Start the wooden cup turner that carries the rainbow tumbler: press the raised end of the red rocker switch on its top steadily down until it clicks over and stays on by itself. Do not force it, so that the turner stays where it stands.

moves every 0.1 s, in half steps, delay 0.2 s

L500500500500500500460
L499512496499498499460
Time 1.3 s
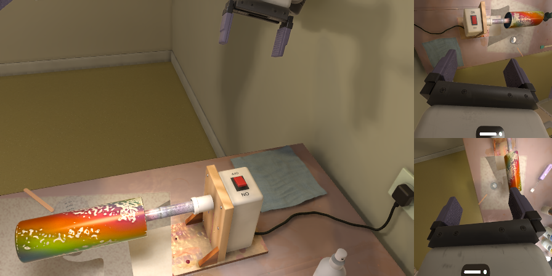C540 R420554382557582504522490403094e328559399 L524569394484585449402481499094e560567484

L496530487497492494460
L490556476496486490500
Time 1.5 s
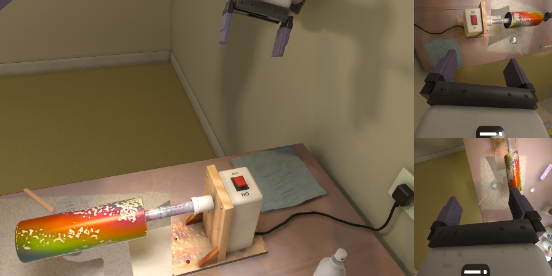C540 R420554382557582504522490403094e328559399 L524569394485585449402481499094e560568484

L486580463495480486460
L485594456495476483460
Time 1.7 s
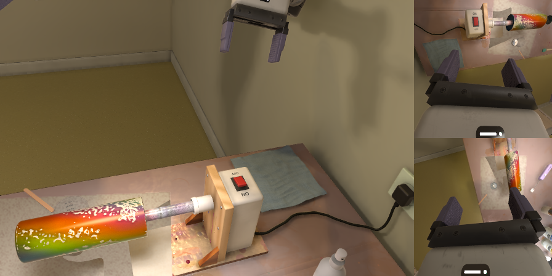C540 R420554382557582504522490403094e328559399 L523577390492584447401486492072e559570483

L485598456495476483460
L485592462495480486460
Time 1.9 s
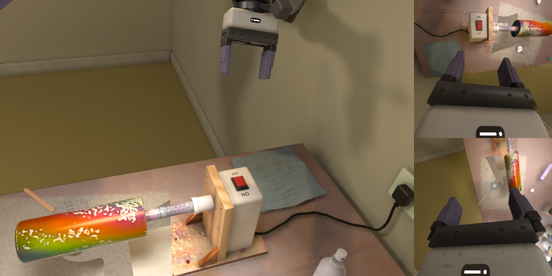C540 R420554382557582504522490403094e328559399 L521587385502583445402492484054e556574480

L486582466496482487460
L491564473496486490460
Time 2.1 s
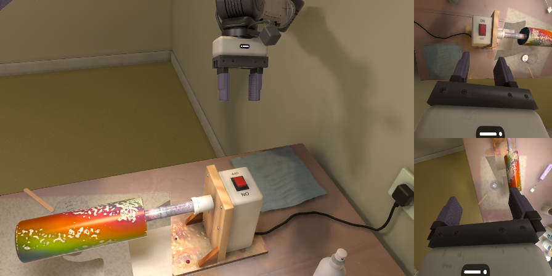C540 R420554382557582504522490403094e328559399 L520597381510582444403496477036e552579478

L493544482497492494500
L496524490499496496500
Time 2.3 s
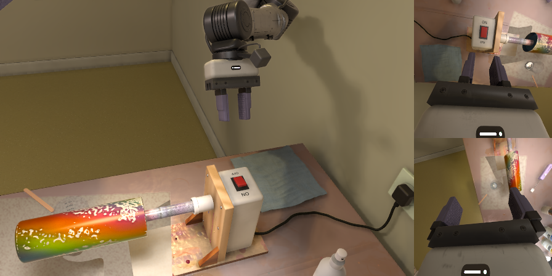C540 R420554382557582504522490403094e328559399 L519602379515581444404499473022e549583475

hold
hold
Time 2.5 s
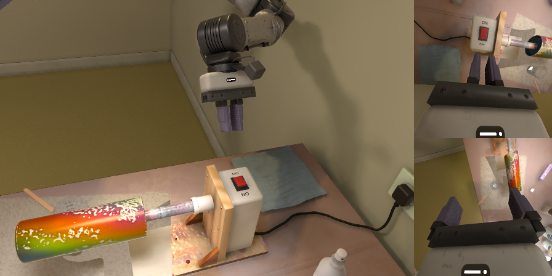C540 R420554382557582504522490403094e328559399 L518605378517581444404501471000e548584475

hold
L504502487
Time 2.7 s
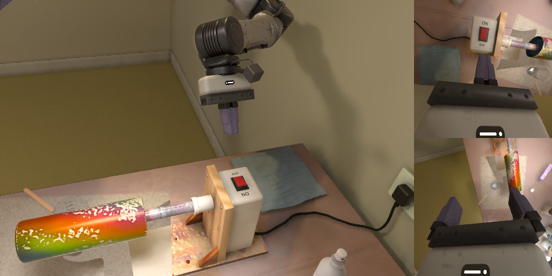C540 R420554382557582504522490403094e328559399 L518605378518581444404501471000e548584474

L510506470
L513508454
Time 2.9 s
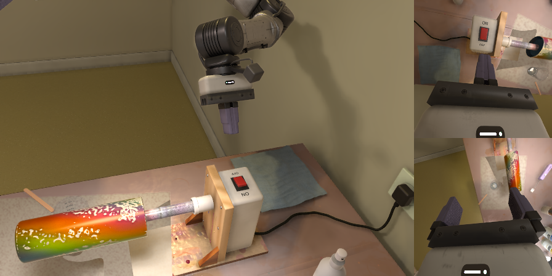C540 R420554383557582504522490403094e328559399 L519606377518581444404501471000e548584474

L516512445
L518516438499500501500
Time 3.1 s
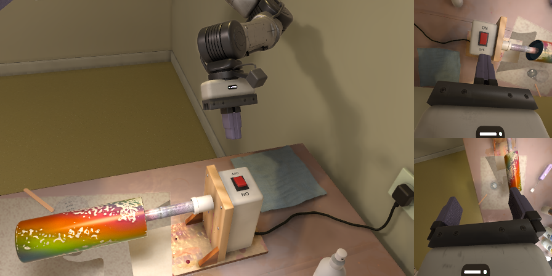C540 R420554382557582504522490403094e328559399 L520607372517581444404501471000e546584471

L518522438
L515526446
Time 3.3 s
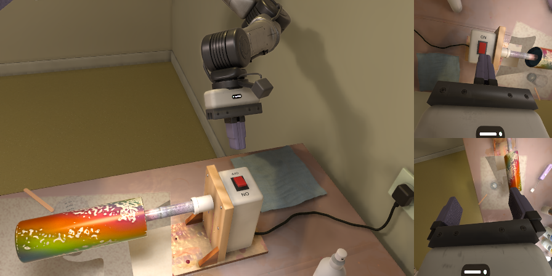C540 R420554382557582504522490403094e328559399 L523609364517581443404500471000e543584467

L513528459500500500500
L509528475
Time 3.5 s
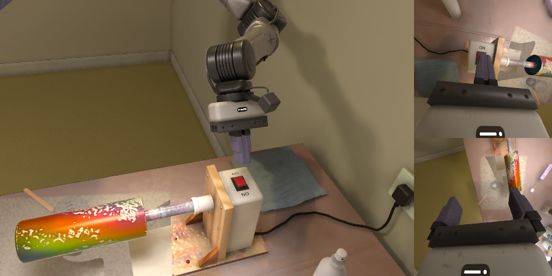C540 R420554382557582504522490403094e328559399 L524611359517581443404500471000e540584463

L504528487
L501524496
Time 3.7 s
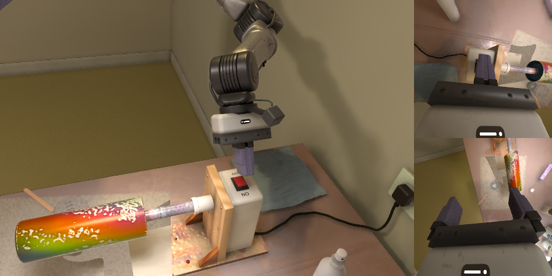C540 R420554382557582504522490403094e328559399 L525614356517581444404500471000e538584461

L500518500
L500512500
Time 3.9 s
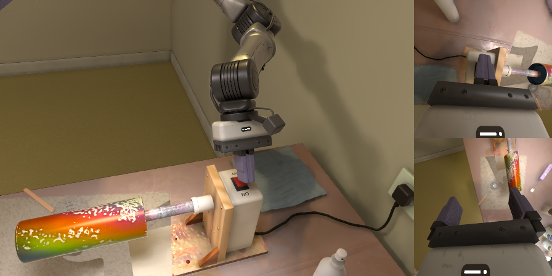C540 R420554382557582504522490403094e328559399 L525617356517581444404500471000e537585461

L500510500
L500508500
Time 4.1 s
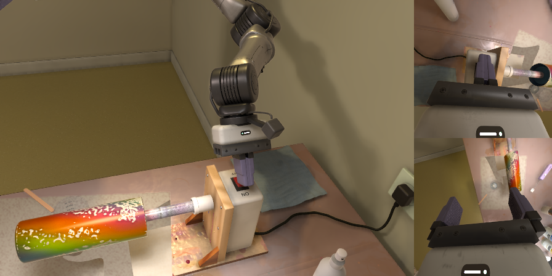C540 R420554382557582504522490403094e328559399 L525618356517581443404500471000e537586461

L501512501
L501514501
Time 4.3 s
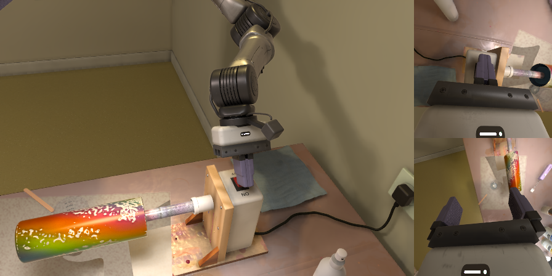C540 R421554382557582504522490403094e328559399 L525618356517581443404500471000e537586461

L501516501
L501518501
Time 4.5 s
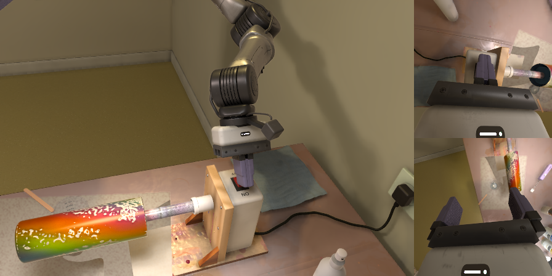C540 R421554382557582504522490403094e328559399 L525618356517581443404499471000e537586461

hold
hold
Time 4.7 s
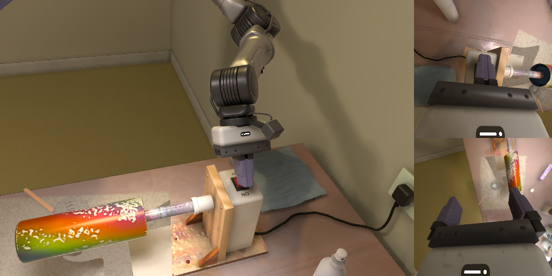C540 R421554382557582504522490403094e328559399 L525618356516580443404499471000e537586461

L500514503
hold
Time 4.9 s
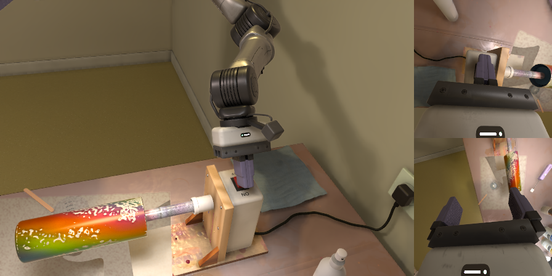C540 R420554382557582504522490403094e328560399 L525619356517581443404499471000e537586461

hold
L499510504
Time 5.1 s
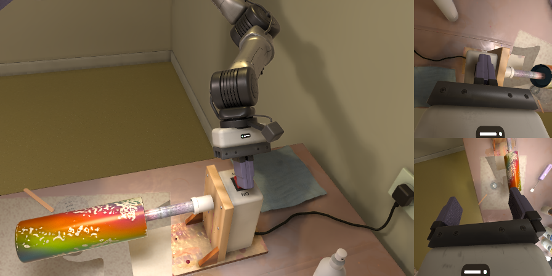C540 R421554382557582504522490403094e328559399 L525619355517580443404499471000e536586461

hold
hold
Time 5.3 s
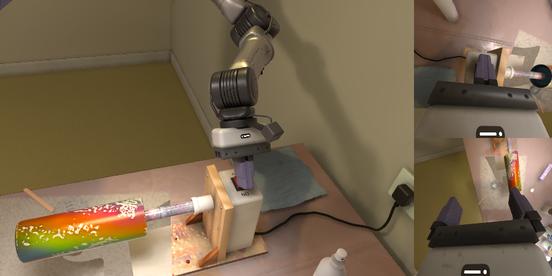C540 R421554382557582504522490403094e328559399 L525619355517580443404499471000e536586461

hold
hold
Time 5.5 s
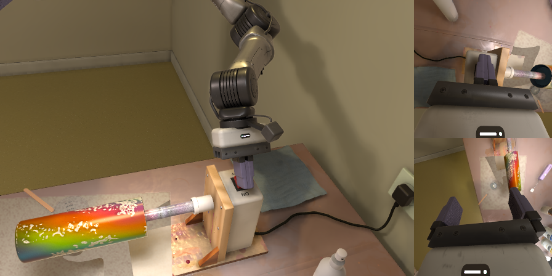C540 R421554382557582504522490403094e328559399 L525619355517580443404499471000e536586461

hold
hold
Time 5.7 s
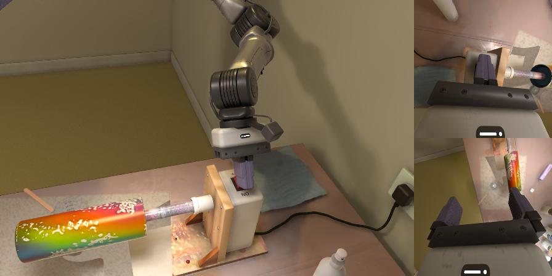C540 R421554382557582504522490403094e328559399 L525619355517580443404499471000e536586461

hold
hold
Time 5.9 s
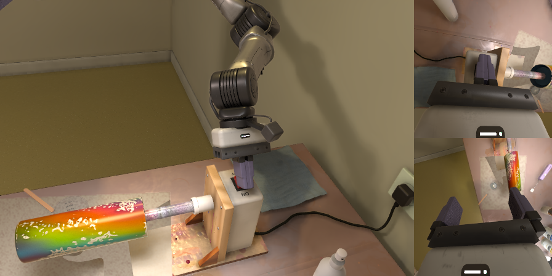C540 R421554382557582504522490403094e328559399 L525619355517580443404499471000e536586461

hold
hold
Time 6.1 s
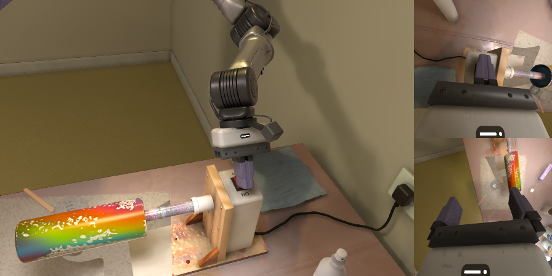C540 R421554382557582504522490403094e328559399 L525619355517580443404499471000e536586461

hold
hold
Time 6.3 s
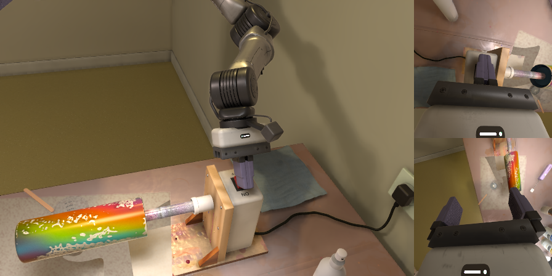C540 R421554382557582504522490403094e328559399 L525619355517580443404499471000e536586461

hold
hold
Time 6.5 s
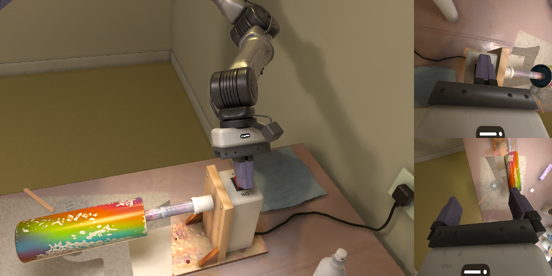C540 R421554382557582504522490403094e328559399 L525619355517580443404499471000e536586461

hold
hold
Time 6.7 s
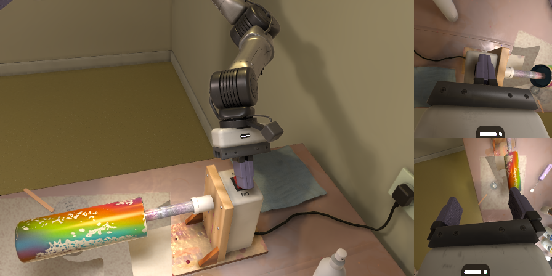C540 R421554382557582504522490403094e328559399 L525619355517580443404499471000e536586461

hold
hold
